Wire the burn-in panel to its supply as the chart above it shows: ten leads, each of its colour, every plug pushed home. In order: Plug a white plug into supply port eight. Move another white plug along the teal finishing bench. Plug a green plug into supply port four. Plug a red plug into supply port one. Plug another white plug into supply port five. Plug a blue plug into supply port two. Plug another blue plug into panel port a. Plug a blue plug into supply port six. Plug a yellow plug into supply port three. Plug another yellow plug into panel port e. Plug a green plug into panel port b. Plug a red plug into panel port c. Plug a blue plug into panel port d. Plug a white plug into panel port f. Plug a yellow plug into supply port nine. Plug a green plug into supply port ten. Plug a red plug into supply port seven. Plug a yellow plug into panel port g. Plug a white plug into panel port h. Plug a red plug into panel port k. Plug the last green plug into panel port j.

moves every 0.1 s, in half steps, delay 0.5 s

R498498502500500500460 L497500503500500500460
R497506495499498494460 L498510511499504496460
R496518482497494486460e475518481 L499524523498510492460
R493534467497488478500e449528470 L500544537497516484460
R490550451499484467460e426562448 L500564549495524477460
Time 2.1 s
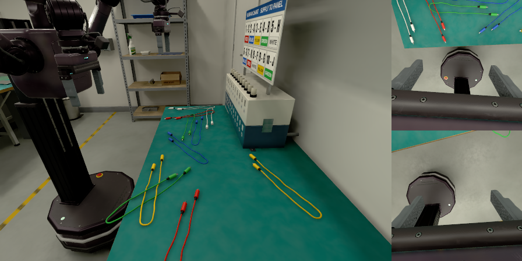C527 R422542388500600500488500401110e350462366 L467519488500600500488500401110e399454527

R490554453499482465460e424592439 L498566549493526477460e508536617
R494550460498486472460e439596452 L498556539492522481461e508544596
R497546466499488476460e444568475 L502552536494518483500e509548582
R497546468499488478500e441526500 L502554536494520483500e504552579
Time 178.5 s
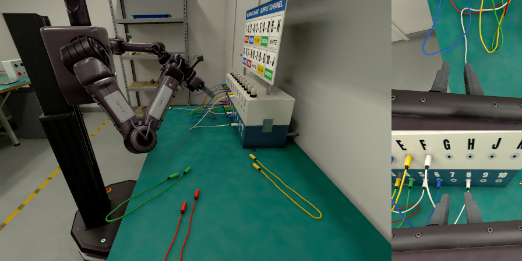C527 R522564460575565510513500401024e453578385 L485579553555582482469500405024e375515584

hold
hold
hold
R500496502500496496500
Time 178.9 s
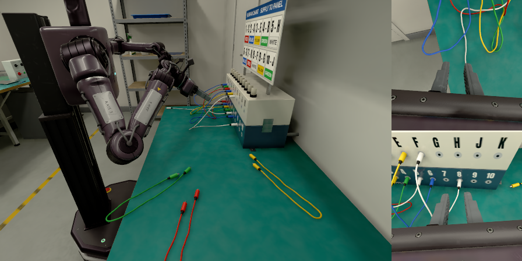C527 R517564452580558514518500402024e448574368 L485579553555582482469500405024e375515584

R505494508499492492500
R507492513497486490500
R510490519493480489500
R512488525491476485500
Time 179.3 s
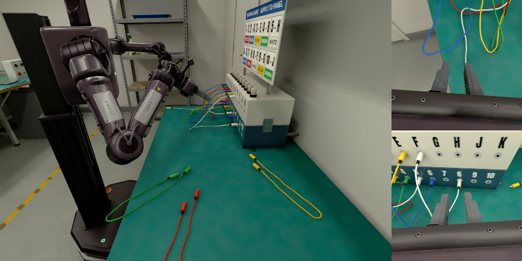C527 R517564452580558514518500402024e448574369 L485579553555582482469500405024e375515584

R513492527490472483500
R510498525488466483500
R508506519485464485500e526438455
R507514509483462488500e522428454
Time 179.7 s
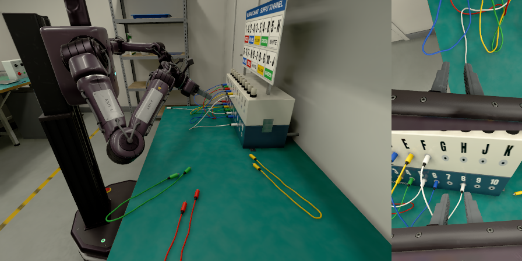C527 R519562456583552521528495404024e451570365 L485579553555582482469500405024e375515584

R508522497481462492500e513422451
R506532481478464498500e507416451
R504538459476468502500e495412452
R504542439477472508500e485408451
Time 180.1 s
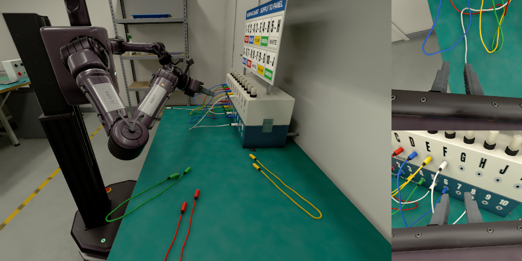C527 R521562461582545534545483412024e457561359 L485579553555582482469500405024e375515584

R503542421477476514500e476410456
R501538403480482518500e462416459
R494534392482488522500e454424464
R489526385486494525500
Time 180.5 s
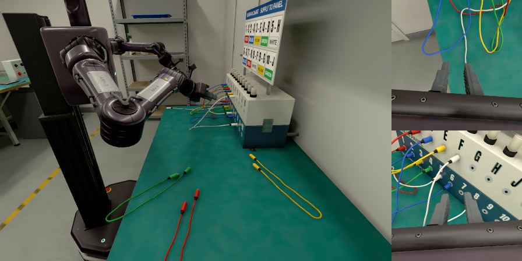C527 R523567459573548548566468432024e460544348 L485579553555582482469500405024e375515584

R481518385490498527500
R473512388494502527500e438448478
R470504396498506524500e438462484
R467498409502508524500e441472488
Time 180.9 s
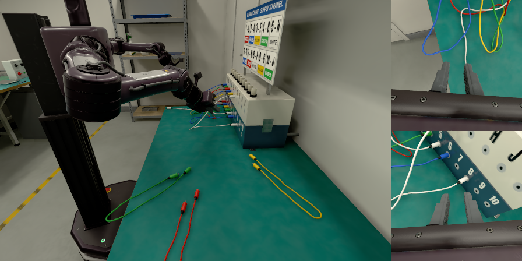C527 R524577438557566549580467450024e451519336 L485579553555582482469500405024e375515584

R467496423504508522500e447476491
R468494435506508518500e453486494
R473492448505506516500e461490494
R477494464505506512500e474494498
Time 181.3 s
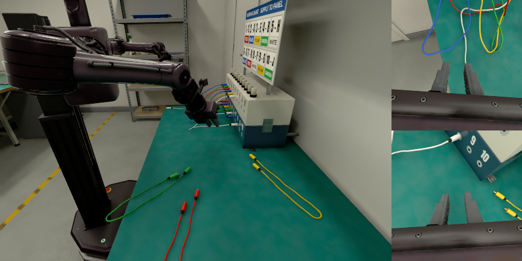C527 R520580415545577545585480451024e440509331 L485579553555582482469500405024e375515584

R482498478505504508500
R491496489502502504500
hold
hold
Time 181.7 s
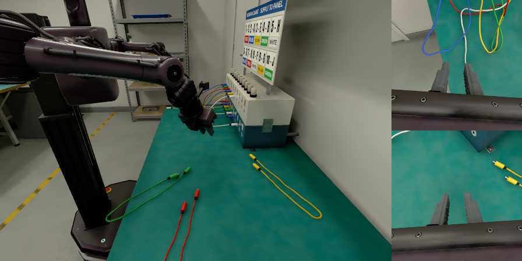C527 R513579399536581546583494445024e427503329 L485579553555582482469500405024e375515584

hold
hold
hold
R496498502
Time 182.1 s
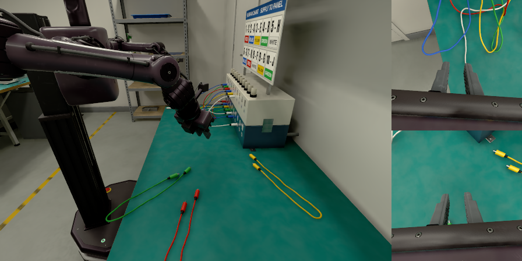C527 R510579395533582547582500443024e422502329 L485579553555582482469500405024e375515584

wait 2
R516502504500488498500
R539506508498476496500
R565512512497460494500
R582518514497448494500
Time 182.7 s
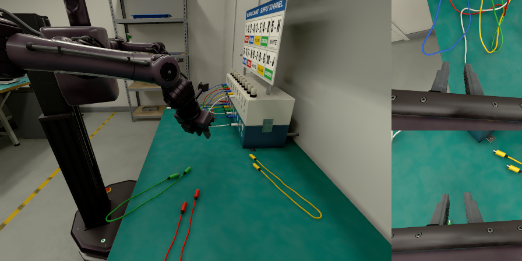C527 R510579395533582547582500443024e422502329 L485579553555582482469500405024e375515584

R588522516497446492500
R586526518497446492500
R578526517499450492500e623560571
R566526516499456494500e610530580
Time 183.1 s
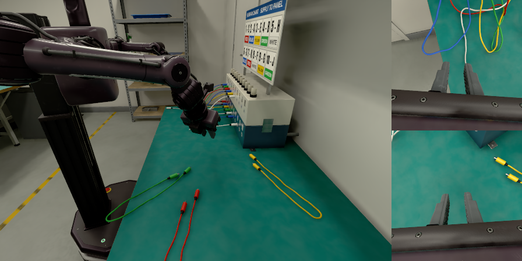C527 R518580397526582551591497458024e433507330 L485579553555582482469500405024e375515584

R560524514499460494500e603500589
R549520509499468494500e585490586
R537512505499480494500e561490569
R520514502500486496500e544494558
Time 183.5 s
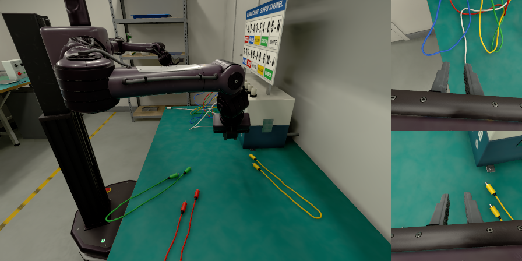C527 R535585400509581557600493494024e454519337 L485579553554582482469500405024e375515584

R516514502500486498500e542490566
R518514502500486498500
R520514504500488498500
R519514506500490498500
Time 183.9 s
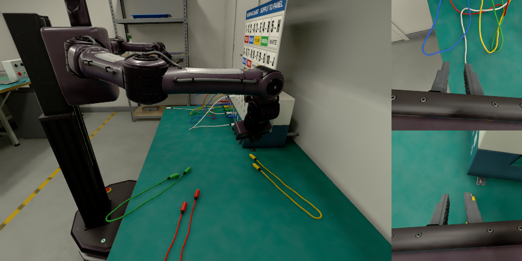C527 R548591403496581559597489521024e475521355 L485579553555582482469500405024e375515584

R520512504500490496500
R516520500500490496500
R506522499500492498500
hold
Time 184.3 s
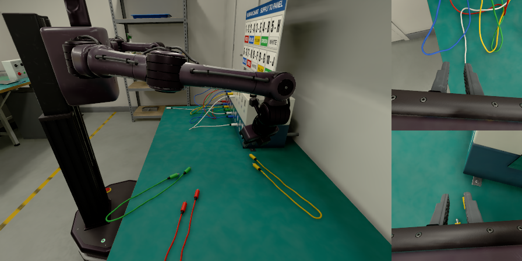C527 R553595403490580559594488532024e487519374 L485579553555582482469500405024e375515584

hold
hold
R494500501
hold
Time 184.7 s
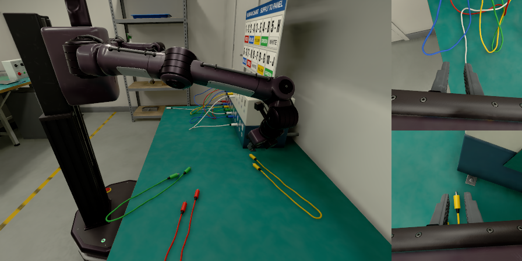C527 R557598404488581558591486539024e490520385 L485579553555582482469500405024e374515584

R496508500
R496520500
R496528500
R498530502
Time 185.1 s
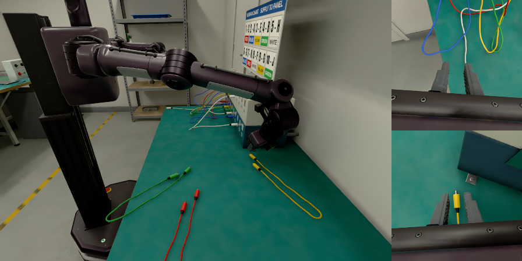C527 R557599404488581558591486539024e490521385 L485579553555582482469500405024e374515584

R500530500
R500526502
R498516502
hold
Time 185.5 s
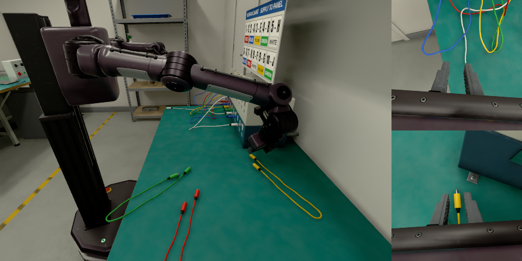C527 R557602404487581558591486539024e490523386 L485579553555582482469500405024e374515584

hold
R496498498500500498476
hold
hold
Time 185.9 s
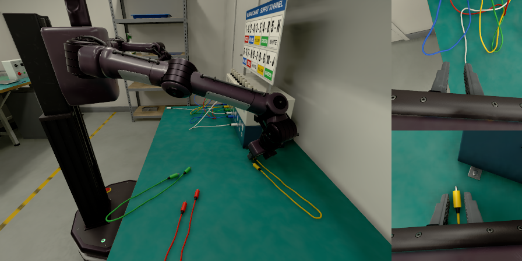C527 R558609405487581558591486539024e490528388 L485579553555582482469500405024e374515584

hold
R496498500
hold
hold
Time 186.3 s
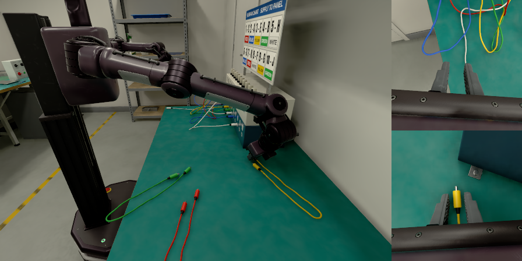C527 R558609404488581558591486539024e490528388 L485579553555582482469500405024e374515584

hold
hold
hold
hold
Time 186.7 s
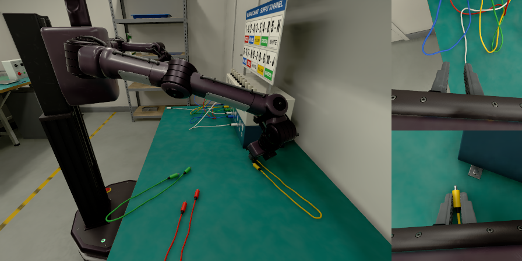C527 R558609404488581558591486539011e490528388 L485579553555582482469500405024e375515584

R494496501
hold
R494498501
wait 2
R496494500
R494476499
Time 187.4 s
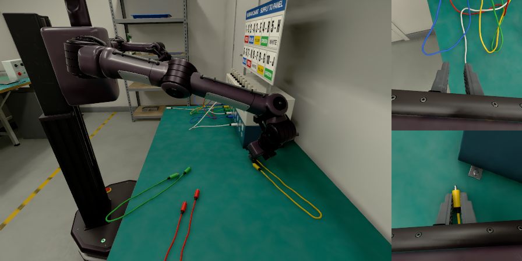C527 R558609404488581558591485539011e490528388 L485579553555582482469500405024e375515584

R490456497500502500500
R481440494498510502500e494456458
R473430492498516504500e476448414
R467428491500520502500e452466378
R467434489500524502500e441484385
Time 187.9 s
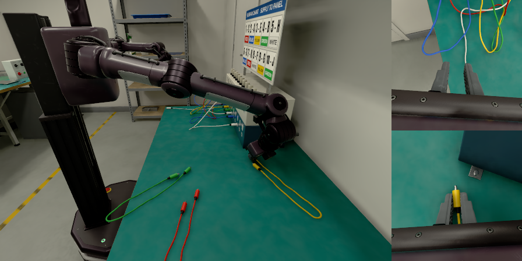C527 R558609405488581558591486539011e490527387 L485579553555582482469500405024e374515584

R471436487500528502500e439492409
R465446489500534502500e430498414
R456460484500542502500e413502412
R448470479500550504500
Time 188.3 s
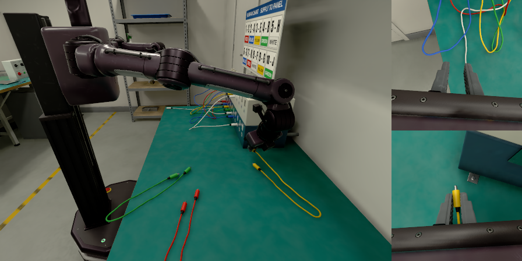C527 R555595403492581558594487531011e484517368 L485579553555582482468500405024e374515584

R439484476502558504500
R431498474502566504500
R425514475502570504500
R425522475503570506500
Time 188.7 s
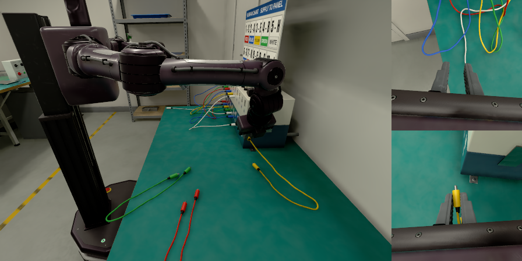C527 R547583400505582557599488508011e467516346 L485579553554582482469500405024e375515584

R430528484505570506500
R440530500504570504500
R463526538504562504500
R491520579504552502500
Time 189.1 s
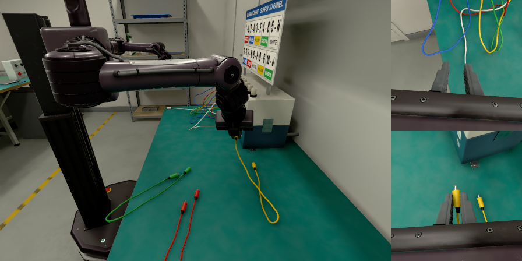C527 R536581395525582551594491468011e448515334 L485579553555582482469500405024e375515584

R514516603502544502500
R522510610500538502500
R524506610502534502500
R522504610502534500500e646532601
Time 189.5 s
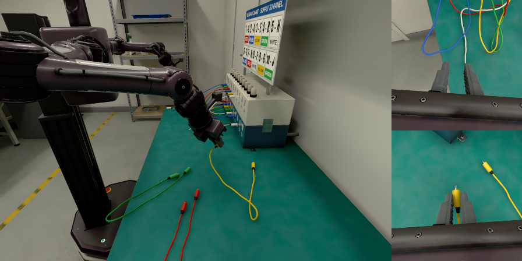C527 R521587392546582534565495424011e428510329 L485579553555582482469500405024e375515584

R522504604502534500500e634524618
R523504596502530500500e608520626
R523508578502524500500
R527510556502518500500
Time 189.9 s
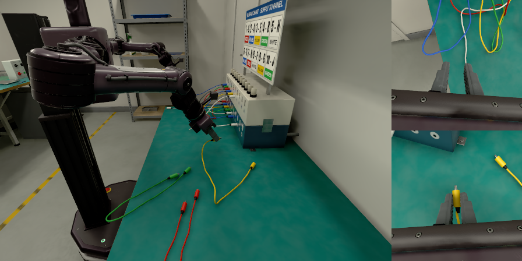C527 R524591415554582516532498405011e458519339 L485579553554582482469500405024e375515584

R535514533502510500500
R542518516500506500500
R545518506
R540516502
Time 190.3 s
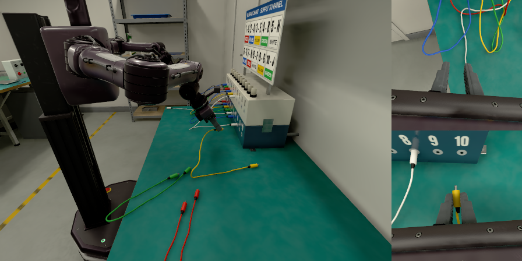C527 R529593437557582504509499400011e481523364 L485579553554582482469500405024e375515584

R524510500
hold
R498498498
hold
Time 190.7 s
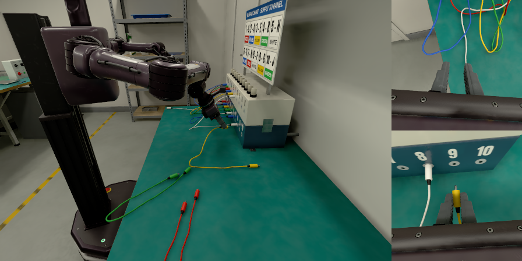C527 R536596444557582500501499400011e485525371 L485579553555582482469500405024e375515584

hold
R500500498
R502500498
R510500497502500498500
